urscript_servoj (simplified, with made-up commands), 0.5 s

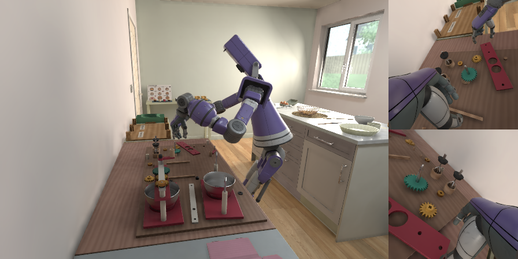R joints 75 14 -66 80 49 -61 11, 545 75 65, 0 0 -100, 68 74 0, 44, tips 15 6 124, 15 87 126, 6 44 75, -10 40 66. L joints 34 58 9 105 73 -99 -8, 408 389 178, -25 0 -97, -89 39 23, 28, tips 15 -26 124, 24 -69 125, 6 -69 125, -10 -40 66. Torso joints 488. Base. Camera 30 1463 542, 27 -92 -28, -96 -28 0
right: servoj([1.3147, 0.2399, -1.1524, 1.3933, 0.8593, -1.0579, 0.1917])
right: rq_move(138)
right: set_thumb([0.015, 0.006, 0.124])
right: set_index([0.015, 0.087, 0.126])
right: set_middle([0.006, 0.044, 0.075])
right: set_ring([-0.010, 0.040, 0.066])
left: servoj([0.5961, 1.0119, 0.1611, 1.8335, 1.2802, -1.7218, -0.1406])
left: rq_move(180)
left: set_thumb([0.015, -0.026, 0.124])
left: set_index([0.024, -0.069, 0.125])
left: set_middle([0.006, -0.069, 0.125])
left: set_ring([-0.010, -0.040, 0.066])
set_torso([0.488])
set_base([0.000, 0.000, 0.0000])

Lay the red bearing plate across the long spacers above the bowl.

right: servoj([1.3176, 0.2411, -1.1510, 1.3975, 0.8595, -1.0609, 0.1932])
right: rq_move(139)
right: set_middle([0.006, 0.044, 0.074])
right: set_ring([-0.010, 0.040, 0.065])
left: servoj([0.9601, 0.9007, -0.3604, 1.6865, 1.5391, -1.7093, -0.6824])
left: rq_move(179)
left: set_index([0.024, -0.070, 0.125])
left: set_middle([0.006, -0.068, 0.125])
set_torso([0.487])
set_base([0.000, 0.000, -0.0004])
